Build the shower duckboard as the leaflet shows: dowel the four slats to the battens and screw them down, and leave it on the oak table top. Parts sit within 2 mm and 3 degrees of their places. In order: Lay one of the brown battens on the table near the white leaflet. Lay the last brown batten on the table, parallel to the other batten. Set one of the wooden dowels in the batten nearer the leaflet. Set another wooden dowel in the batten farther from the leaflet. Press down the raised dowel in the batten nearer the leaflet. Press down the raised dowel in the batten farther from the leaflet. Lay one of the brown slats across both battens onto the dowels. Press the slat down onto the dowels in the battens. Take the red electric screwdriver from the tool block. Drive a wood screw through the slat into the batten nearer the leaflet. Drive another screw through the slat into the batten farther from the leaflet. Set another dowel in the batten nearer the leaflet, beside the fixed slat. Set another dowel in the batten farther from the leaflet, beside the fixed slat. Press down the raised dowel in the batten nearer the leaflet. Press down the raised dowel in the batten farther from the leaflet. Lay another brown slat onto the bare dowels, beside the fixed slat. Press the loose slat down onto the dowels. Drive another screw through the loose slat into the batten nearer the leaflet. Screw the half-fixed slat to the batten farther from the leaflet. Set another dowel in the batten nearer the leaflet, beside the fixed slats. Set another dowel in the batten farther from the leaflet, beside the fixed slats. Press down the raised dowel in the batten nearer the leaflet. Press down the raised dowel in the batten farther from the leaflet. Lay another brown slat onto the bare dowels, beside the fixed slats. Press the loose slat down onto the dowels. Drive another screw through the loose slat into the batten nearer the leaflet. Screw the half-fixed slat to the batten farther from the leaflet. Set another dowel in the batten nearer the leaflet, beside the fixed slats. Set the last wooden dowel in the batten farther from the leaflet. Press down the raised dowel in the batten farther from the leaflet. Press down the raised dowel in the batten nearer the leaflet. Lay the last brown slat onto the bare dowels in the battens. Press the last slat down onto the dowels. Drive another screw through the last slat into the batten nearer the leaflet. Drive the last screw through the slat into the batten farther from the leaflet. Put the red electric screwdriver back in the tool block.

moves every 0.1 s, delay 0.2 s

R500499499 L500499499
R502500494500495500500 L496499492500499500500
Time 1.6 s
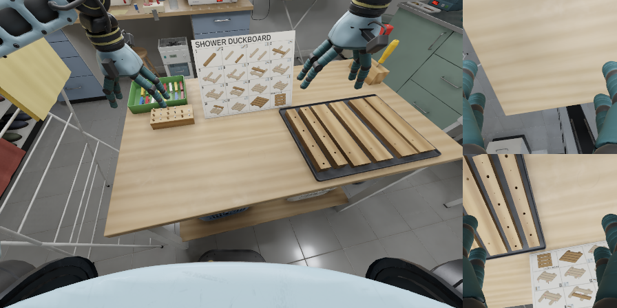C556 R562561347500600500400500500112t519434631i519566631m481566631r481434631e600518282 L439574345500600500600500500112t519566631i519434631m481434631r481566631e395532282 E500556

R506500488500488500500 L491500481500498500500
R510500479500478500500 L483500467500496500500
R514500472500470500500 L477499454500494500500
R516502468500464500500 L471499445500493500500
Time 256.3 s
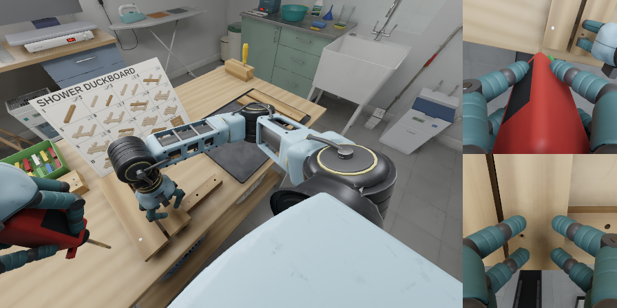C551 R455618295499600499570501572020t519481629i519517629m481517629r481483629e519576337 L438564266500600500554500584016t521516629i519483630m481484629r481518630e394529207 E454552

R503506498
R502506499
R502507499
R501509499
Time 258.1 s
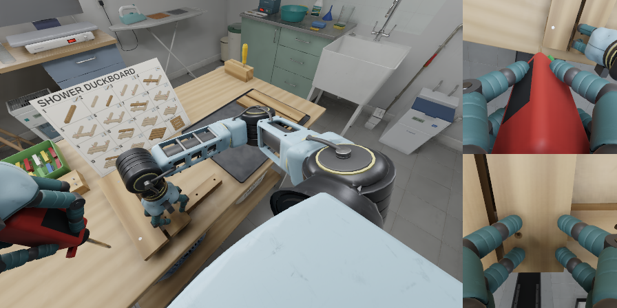C551 R456624294499600501570500572032t519476631i519524630m481524631r481476631e519579337 L438564266500600500554500584016t521516629i519483630m481484629r481518630e394529207 E454552

R477479520504500504500
R464487532505500506500t500502499i500498499m500498499r500502499
R452494542507500507500t500507499i500491498m500491498r500509498
R447497547508500508500t500502500i500498500m500498500r500502500
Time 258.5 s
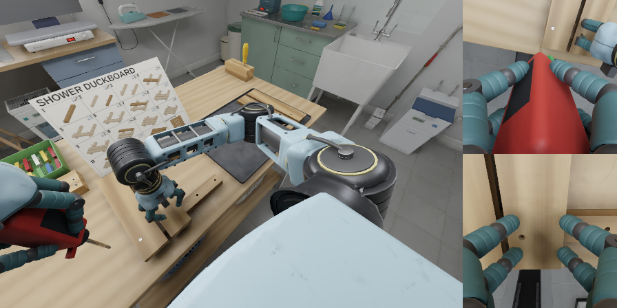C551 R451618298497600503570500572037t519473631i519526631m481526631r481474631e516575337 L438564265500600500554500584016t521516629i519483630m481484629r481518630e394529207 E454552

R444498549508500509500t500506499i500490498m500490498r500511498
R445498549508500509500t500498501i500503501m500503501r500497501
R449498546508500509500
R454499542508500508500
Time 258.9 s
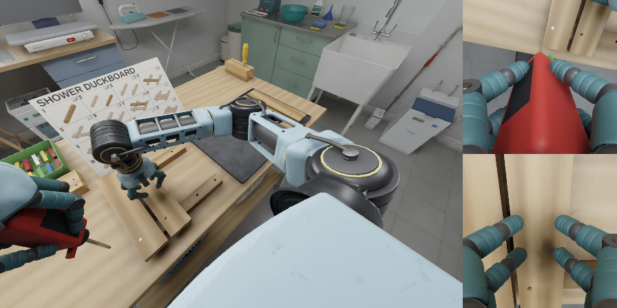C551 R432617315489599510570500572024t519479630i519519630m481519630r481482630e509571335 L438564266500600500554500584016t521516629i519483630m481484629r481518630e394529207 E454552

R462501534507500507500t500499500
R471503527506500506500r500499500
R482507516504499505500
R491510509
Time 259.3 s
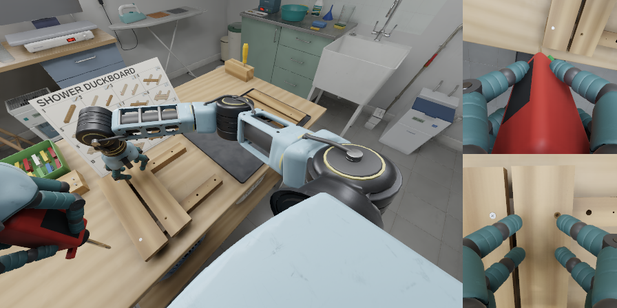C551 R418617328482597517570500572031t519476631i519524631m481524631r481476631e503568332 L439564265500600500554500584016t521516629i519483630m481484629r481518630e394529207 E454552

R497511503
R500511501501500501500
R500510500
R500510500
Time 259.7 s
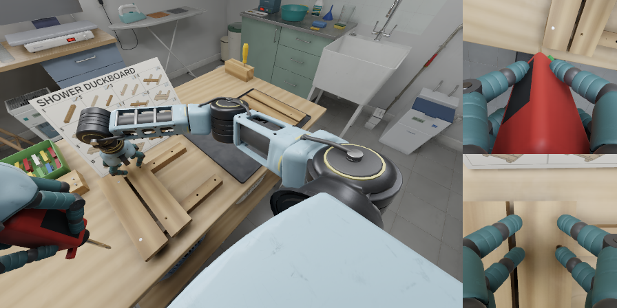C551 R412620332479596520569500572032t519476631i519524631m481524631r481476631e501569330 L439564265500600500554500584016t521516629i519483630m481484629r481518630e394529207 E454552

R501511501
R501512501
R501511502r500498501
Rr500497502
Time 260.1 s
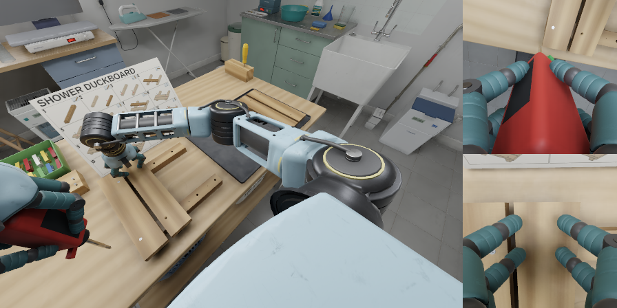C551 R412622333478595520569501572032t519476631i519524631m481524631r481478630e500570330 L438564266500600500554500584016t521516629i519483630m481484629r481518630e394529207 E454552

hold
hold
Rr500496503 E506500
E525500
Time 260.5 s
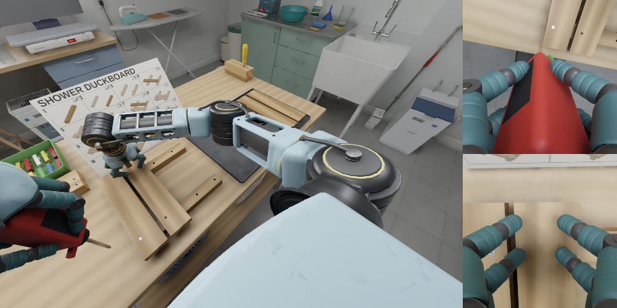C551 R411623333478596519569502572032t519476631i519524631m481524631r481478630e499570330 L438564266500600500554500584016t521516629i519483630m481484629r481518630e394529207 E454552

E554500
Rr500495503 E586500
Rr500495504 E615500
E638500
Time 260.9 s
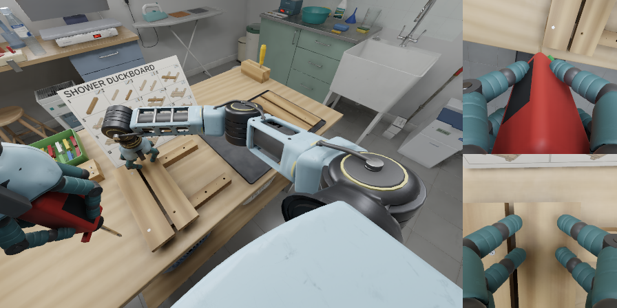C551 R426623344480596522578502562032t519476631i519524631m481524631r481478630e513570330 L443564274500600500565500576016t521516629i519483630m481484629r481518630e391529222 E462552

Rm500500501r500494504 E653500
R502510501 E658500
Rr500493503 E653500
E639500
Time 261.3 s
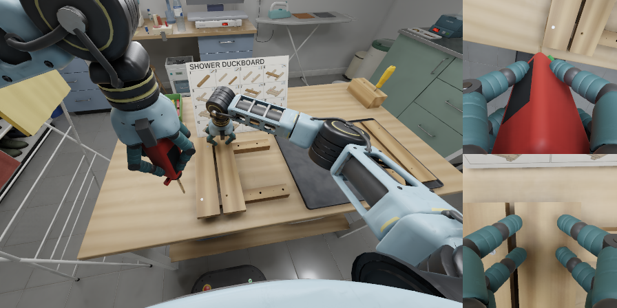C551 R513623367498596529600502499032t519476631i519524631m481524631r481478631e572570301 L483564301500600500598500518016t521516629i519483630m481484629r481518630e410529293 E501552

Rr500492503 E617500
E587500
Rm500500499r500492503 E553500
Rr500491503
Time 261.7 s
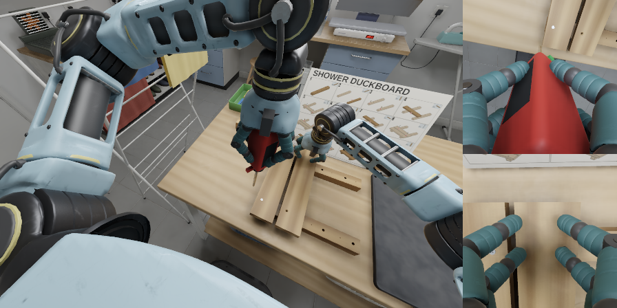C551 R577623344512596527587502451032t519476631i519524631m481524631r481478631e597570258 L519564301500600500595500469016t521516629i519483630m481484629r481518630e451529329 E530552

hold
hold
Rr500490503
hold
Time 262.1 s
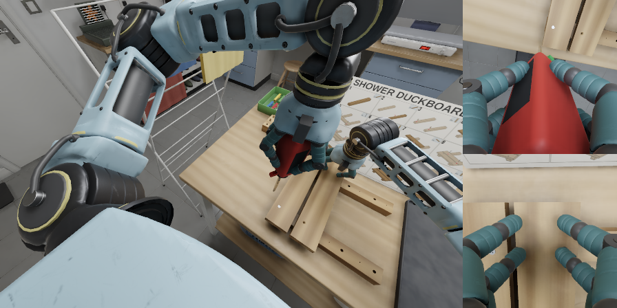C551 R591623333516596525580502441032t519476631i519524631m481524631r481477631e600570245 L528564298500600500590500457016t521516629i519483630m481484629r481518630e464529335 E537552

hold
R500502499t500498500i500502500m500502501r500488503
R499492498r500487503
R499482495499501498500
R501472489499501499500m500501500r500492501
R506467472498502501500r500504499
R510465457497503503500r500508498
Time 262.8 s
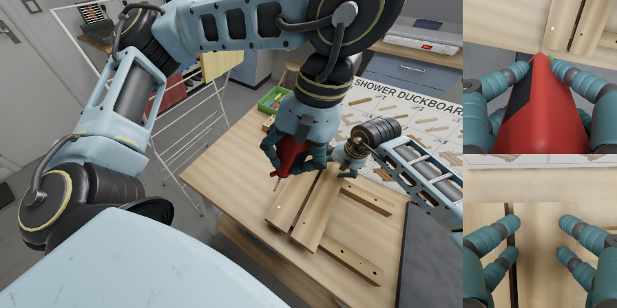C551 R591620332517596524580501440035t519474631i519525631m481525631r481468633e599569244 L528564298500600499590500457016t521516629i519483630m481484629r481518630e464529334 E537552

R515465446495504504500
R518467440494505505500
R520473436494505505500r500502499
R520481433494505505500e521499451
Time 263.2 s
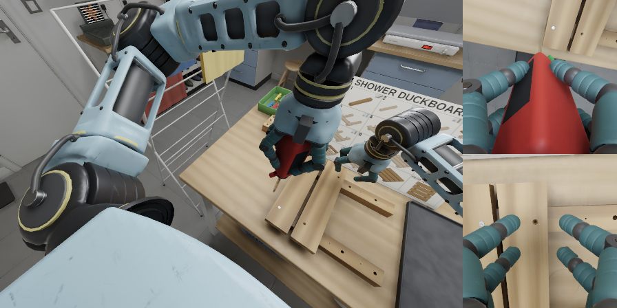C551 R594609320515597521578501438035t519474631i519526631m481526631r481472632e608565235 L528564297500600500590500457016t521516629i519483630m481484629r481518630e464529334 E537552

R520490430493505505500e518501445
R520496428493505506500
R521499428493505506500
R521500428493505506500
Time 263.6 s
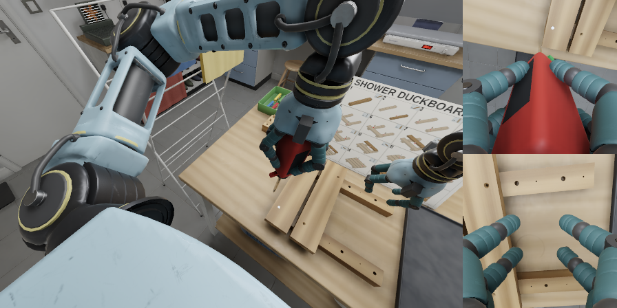C551 R602601294510598514574502433035t519474631i519526631m481526631r481474631e617564211 L528564298500600499590500457016t521516629i519483630m481484629r481518630e464529334 E537552

R520500430493505505500
R519499432493504505500
R516499439494504504500
R513500448495503504500
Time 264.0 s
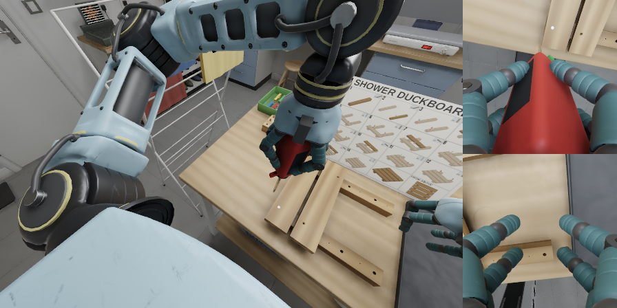C551 R609601270505600507570502428035t519474631i519526631m481526631r481474631e618561189 L528564298500600499590500457016t521516629i519483630m481484629r481518630e463529334 E537552

R510500462496503503500
R507500474
R503499485
R501499493
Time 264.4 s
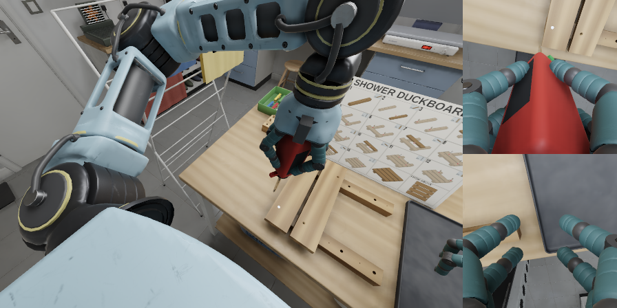C551 R614602253501600502567501426035t519474631i519526631m481526631r481474631e615557175 L528564298500600500590500457016t521516629i519483630m481484629r481518630e464529335 E537552

R499499498499500501500
hold
hold
B500500499
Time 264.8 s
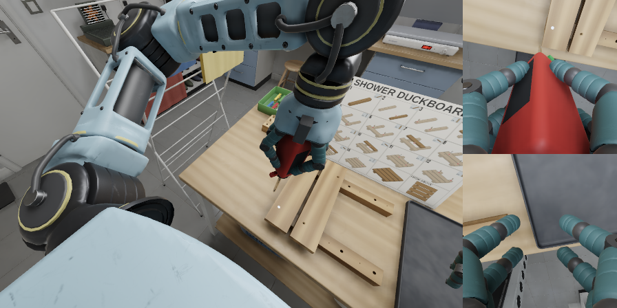C551 R615601250500600501566501425035t519474631i519526631m481526631r481474631e614556173 L528564298500600500590500457016t521516629i519483630m481484629r481518630e464529335 E537552

B499501492
B499504479
B498506464
B497509451
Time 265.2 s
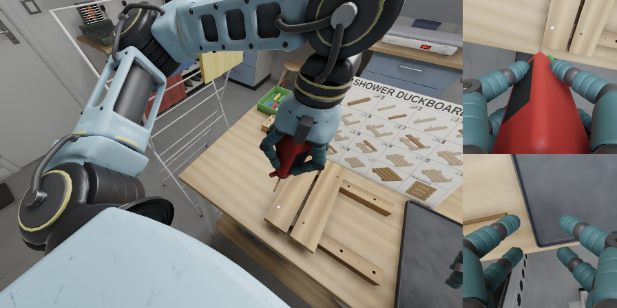C551 R615601250499600501566501425035t519474631i519526631m481526631r481474631e613556172 L528564298500600500590500457016t521516629i519483630m481484629r481518630e464529335 E537552

B496511440
B496512432
B496512429
B496512428
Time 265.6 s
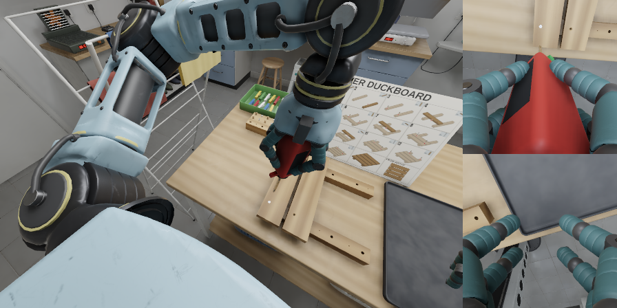C551 R615601250499600501566501425035t519474631i519526631m481526631r481474631e612556171 L528564298500600500590500457016t521516629i519483630m481484629r481518630e466529335 E537552

B496512431
B496511437
B496509447
B497507459
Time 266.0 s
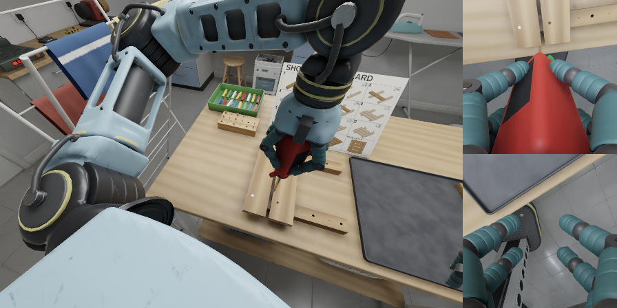C551 R615602250499600501566501425035t519474631i519526631m481526631r481474631e613556171 L528564298500600500590500457016t521516629i519483630m481484629r481518630e465529335 E537552

B498505473
B500502488
hold
hold
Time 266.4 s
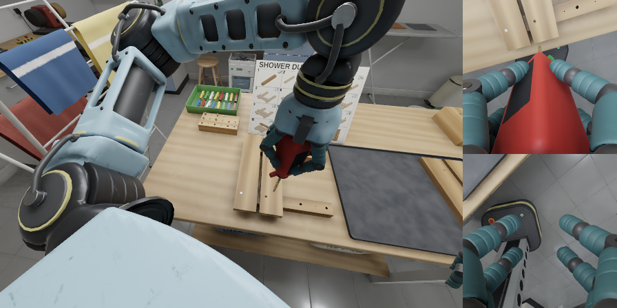C551 R615601250500600501566501425035t519474631i519526631m481526631r481474631e615556174 L528564298500600500590500457016t521516629i519483630m481484629r481518630e464529335 E537552

hold
R498499498
hold
hold
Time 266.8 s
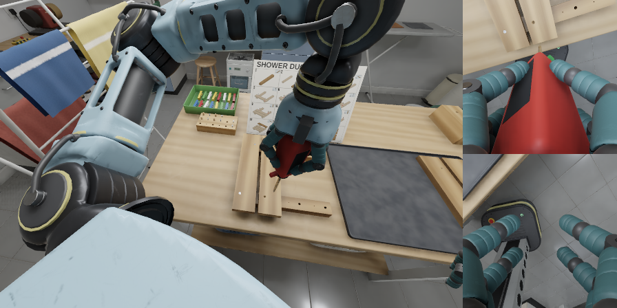C551 R615602250499600501566501425035t519474631i519526631m481526631r481474631e614556174 L528564298500600500590500457016t521516629i519483630m481484629r481518630e463529334 E537552

hold
L495502514500499500500
L490506528500497500500
L485510546500495500500
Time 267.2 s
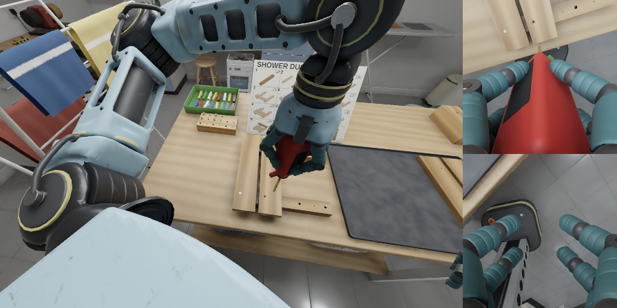C551 R615602250500600501566501425035t519474631i519526631m481526631r481474631e614556174 L528564298500600500590500457016t521516629i519483630m481484629r481518630e464529335 E537552

L481513559500494499500
L479515567500494499500
L478516569500494500500
L478516570501493500500
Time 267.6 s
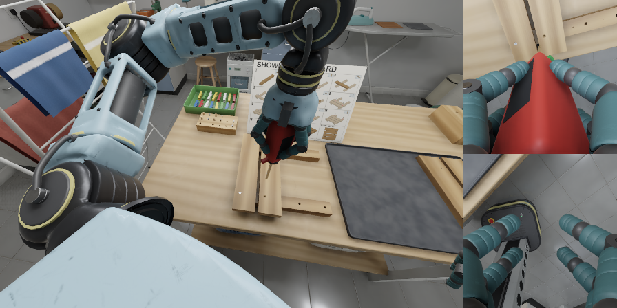C551 R615602250499600501566501425035t519474631i519526631m481526631r481474631e614556174 L523568314500600499592499462016t521516629i519483630m481484629r481518630e451536337 E537552

L479516570501493500500
L479515570501493500500
L479515570501493500500e487506498
L478516570501493500500
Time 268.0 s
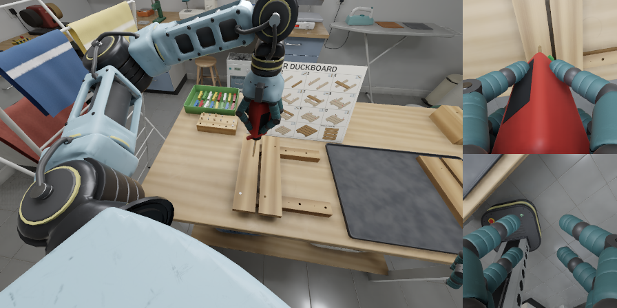C551 R615601250500600501566501425035t519474631i519526631m481526631r481474631e615556173 L517574336501600498595499468016t521516629i519483630m481484629r481518630e443541336 E537552

L479516570501493500500
L479516570501494500500
L480515568502494500500
L482513560502494500500
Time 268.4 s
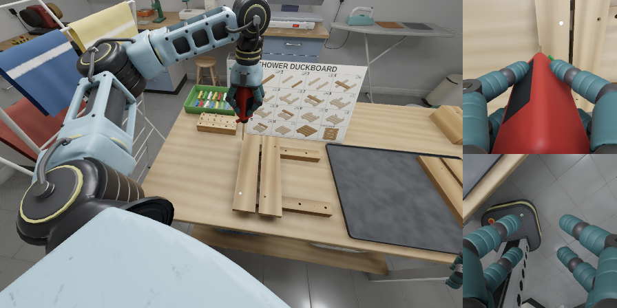C551 R615601250500600501566501425035t519474631i519526631m481526631r481474631e615556173 L510580361501600497597499476016t521516629i519483630m481484629r481518630e440543336 E537552

L484510550502495500500
L488507537502496500500
L492504525
L496502513
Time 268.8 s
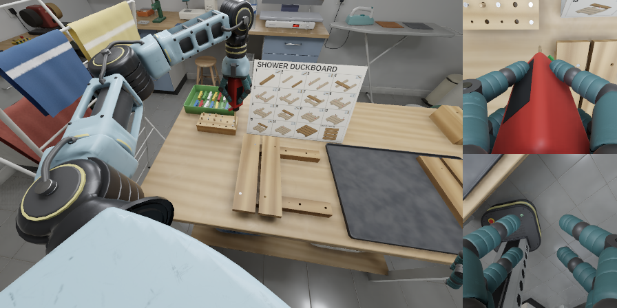C551 R615601250500600501566501425035t519474631i519526631m481526631r481474631e615556173 L503586385501600497599499484016t521516629i519483630m481484629r481518630e445545337 E537552

hold
hold
hold
hold
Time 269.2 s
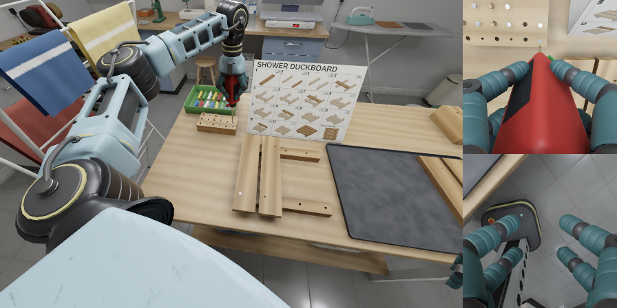C551 R615601250500600501566501425035t519474631i519526631m481526631r481474631e614556173 L501587390501600498599499485016t521516629i519483630m481484629r481518630e447545337 E537552

hold
L500497499
L500496498
hold
hold
